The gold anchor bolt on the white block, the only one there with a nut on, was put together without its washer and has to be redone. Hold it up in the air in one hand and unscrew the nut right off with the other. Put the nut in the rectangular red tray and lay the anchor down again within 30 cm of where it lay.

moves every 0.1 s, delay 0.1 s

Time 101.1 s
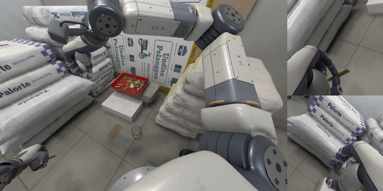C544 R446545327481598507409480536025t515527624i523567625m506567625r490540566l479539560e557514337 L391628279500600500552500415000t518466607i519450608m507455563r490457556l478459551e396615183 E468544

B502497416
B503497418
B503497421
B502497425
B502498431
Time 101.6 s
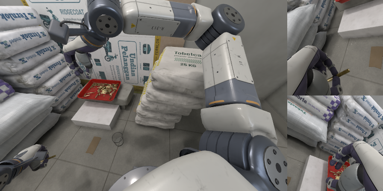C544 R446545327481598507409480536025t515527624i523567625m506567625r490540566l479539560e557514337 L391627279500600500552500415000t518466607i519450608m507455563r490457556l478459551e395615183 E468544

B502499437
B502498444
B502498452
B502499460
B501500469
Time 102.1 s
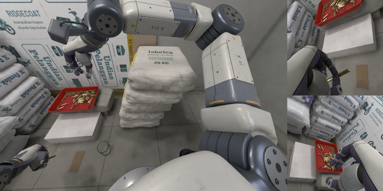C544 R446545327481598507409480536025t515527624i523567625m506567625r490540566l479539560e556514338 L391627279500600500552500415000t518466607i519450608m507455563r490457556l478459551e396615181 E468544

B501500478
B501500488
hold
hold
hold
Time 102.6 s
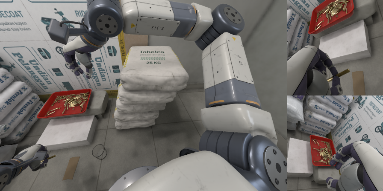C544 R446545327481598507409480536025t515527624i523567625m506567625r490540566l479539560e557514337 L391627279500600500552500415000t518466607i519450608m507455563r490457556l478459551e395615183 E468544

hold
E501500
E515501
E543504
E578507
E610510
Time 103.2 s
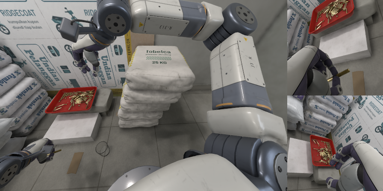C544 R460545334482598509415480548025t515527624i523567625m506567625r490540566l479539560e571514328 L399627293500600500540500408000t518466607i519450608m507455563r490457556l478459551e390615198 E476544

E630511
E635511
E622510
E593508
E557505
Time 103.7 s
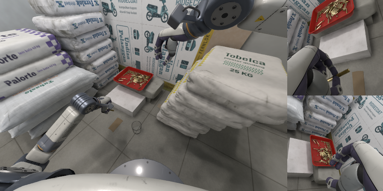C547 R526544339491598518456480588025t515527624i523567625m506567625r490540566l479539560e615513272 L452626340500600500482500402000t518466607i519450608m507455563r490457556l478459551e392614266 E510547

hold
hold
hold
hold
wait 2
L504506507
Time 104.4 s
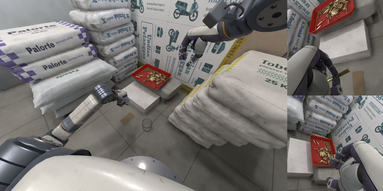C548 R541543334493598519469480593025t515527624i523567625m506567625r490540566l479539560e620512256 L468626346500600500468500405000t518466607i519450608m507455563r490457556l478459551e398614281 E518548

L510512515
L516520525
L520525532
L523530536500501500500
L525532538
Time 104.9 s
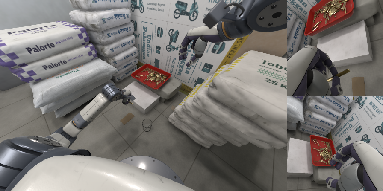C548 R541543334493598519469480593025t515527624i523567625m506567625r490540566l479539560e620512256 L476636358500600499467500406000t518466607i519450608m507455563r490457556l478459551e408618287 E518548

L526532539
L526532540
L526532540
L525533539
L525534539501501500500
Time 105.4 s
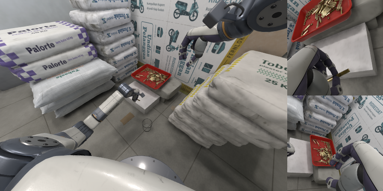C548 R541543334493598519469480593025t515527624i523567625m506567625r490540566l479539560e620512256 L488650376500600499467499406000t518466607i519450608m507455563r490457556l478459551e421620294 E518548

L524535538
L522538536
L518541532
L514540526
L509536519
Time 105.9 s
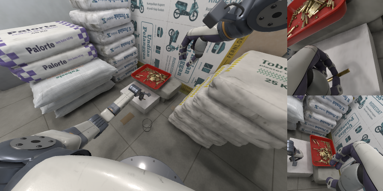C548 R541543334493598519469480593025t515527624i523567625m506567625r490540566l479539560e620512256 L499671394500600499466499406000t518466607i519450608m507455563r490457556l478459551e442618305 E518548

L505527512
L502520507
L501510504
hold
hold
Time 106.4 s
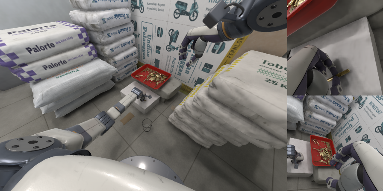C548 R541543334493598519469480593025t515527624i523567625m506567625r490540566l479539560e620512256 L501680398500600500466500406000t518466607i519450608m507455563r490457556l478459551e447617307 E518548

hold
L500501500t502490496i503512490l500499499
L500503500t502491497i503511491
L500504500t501492497
L500504500t501493497i503510492
L500504500i502509492
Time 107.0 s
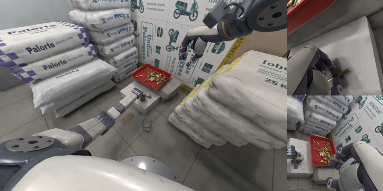C548 R541543334493598519469480593025t515527624i523567625m506567625r490540566l479539560e620512256 L501681398500600500466500406000t518466607i519450608m507455563r490457556l478458551e448617307 E518548

L500505500t500494498i502509493
L500505500
L500504500
L500503500
L500503500i502508494
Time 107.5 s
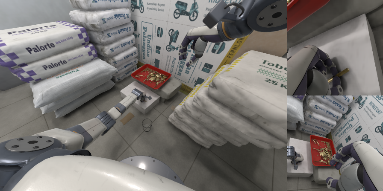C548 R541543334493598519469480593025t515527624i523567625m506567625r490540566l479539560e620512256 L501683398500600500466500406000t518466607i520450608m507455563r490457556l478458551e449617307 E518548

L500500500t501494498
hold
L499500500
hold
hold
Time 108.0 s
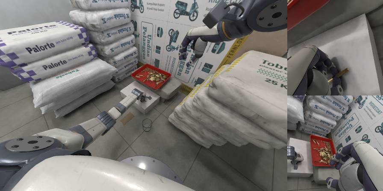C548 R541543334493598519469480593025t515527624i523567625m506567625r490540566l479539560e620512256 L501683398500600500466500406000t518466607i519449608m507455563r490457556l478458551e449617307 E518548

hold
Lt500497499i501505497
Lt500499500i500501500
Lt500502500i500498500
Lt500505501i499496500
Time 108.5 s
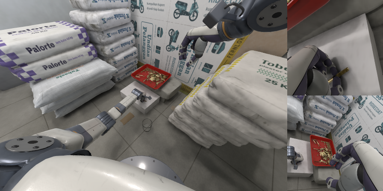C548 R541543334493598519469480593025t515527624i523567625m506567625r490540566l479539560e620512256 L501683398500600500466500406000t518467607i519449608m507455563r490457556l478458551e448617307 E518548

Lt500508499i499487499m500500502r500501502l500501501
Lt499512500i498483499m500502504l500501503
Lt498511499i498488500m500502507r500502506l500502503
Lt499502499i499495500m500501507r500501504l501502506
L500496500t500496499m500500506l501501503
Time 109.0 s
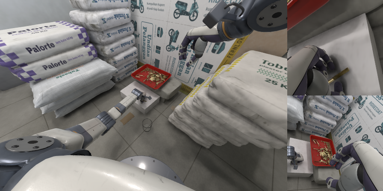C548 R541543334493598519469480593025t515527624i523567625m506567625r490540566l479539560e620512256 L500683398500600500466500406019t517479607i517433607m507457567r490459559l478459553e448617307 E518548

L500487500t500494499m500499504r500500502
L499475498t500497500r500500502l500500502
L497465493
L496458487r500500502
L493453483r500500502l501500501
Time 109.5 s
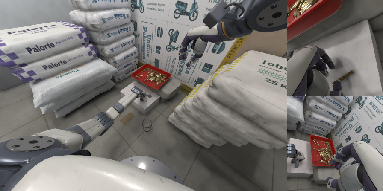C548 R541543334493598519469480593025t515527624i523567625m506567625r490540566l479539560e620512256 L500672396500600500466500406015t517474606i517432607m507456574r490459563l478460558e442618305 E518548

L493454481l501500501
L493461481m500500501r500500502
L495470484l500500501
L496479488
L497486493
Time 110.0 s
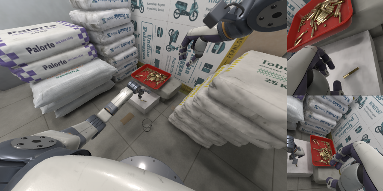C548 R541543334493598519469480593025t515527624i523567625m506567625r490540566l479539560e620512256 L497653388500600501466501406015t517474606i517432607m507456574r490459566l479461559e434619303 E518548

hold
hold
L500500500
hold
hold
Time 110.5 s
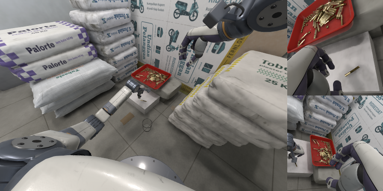C548 R541543334493598519469480593025t515527624i523567625m506567625r490540566l479539560e620512256 L496651386500600500466500406015t517474606i517432607m507456574r490459566l478461560e434619303 E518548

hold
hold
hold
hold
hold
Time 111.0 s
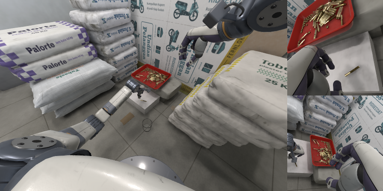C548 R541543334493598519469480593025t515527624i523567625m506567625r490540566l479539560e620512256 L496651386500600500466500406015t517474606i517432607m507456574r490459566l478461560e434619303 E518548

done
